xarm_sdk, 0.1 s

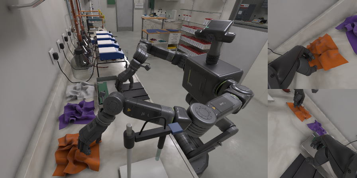R 547 -61 93, 1 0 -100, 97 25 1, 42, tips 15 18 124, 21 75 126, 4 75 125, -12 76 122, -28 77 109. L 749 224 53, 0 0 -100, -98 -21 0, 23, tips 15 -29 124, 21 -66 125, 4 -67 125, -13 -67 122, -28 -69 109. Base. Camera 675 561 547, -23 -79 -57, -96 26 2
right.set_servo_cartesian([546.8, -61.1, 93.1, 179.6, 0.1, 104.6])
right.set_gripper_position(368)
right.move_thumb(15.0, 18.3, 124.4)
right.move_index(20.8, 74.9, 125.7)
right.move_middle(3.9, 74.8, 125.3)
right.move_ring(-12.3, 75.7, 121.9)
right.move_little(-27.7, 77.3, 109.2)
left.set_servo_cartesian([748.9, 223.6, 52.8, 180.0, -0.2, -77.7])
left.set_gripper_position(203)
left.move_thumb(15.4, -28.5, 124.0)
left.move_index(21.1, -65.8, 125.1)
left.move_middle(3.9, -67.2, 124.9)
left.move_ring(-12.6, -67.2, 121.8)
left.move_little(-28.1, -69.1, 109.2)
base.move(0.0, 0.0, 0.0)

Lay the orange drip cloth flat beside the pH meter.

right.set_servo_cartesian([543.2, -59.0, 92.6, 180.1, -0.1, 105.2])
right.set_gripper_position(355)
right.move_thumb(15.1, 18.8, 124.4)
right.move_index(20.8, 74.3, 125.7)
right.move_middle(3.8, 75.3, 125.2)
right.move_ring(-12.3, 75.6, 121.9)
right.move_little(-27.7, 77.8, 109.2)
left.set_servo_cartesian([756.4, 226.4, 41.5, 180.4, -0.2, -77.8])
left.set_gripper_position(191)
left.move_thumb(15.4, -28.8, 124.0)
left.move_index(21.1, -65.7, 125.1)
left.move_middle(3.9, -66.2, 124.9)
left.move_ring(-12.6, -67.9, 121.8)
left.move_little(-28.0, -68.8, 109.2)
base.move(-0.1, 0.0, 0.0)
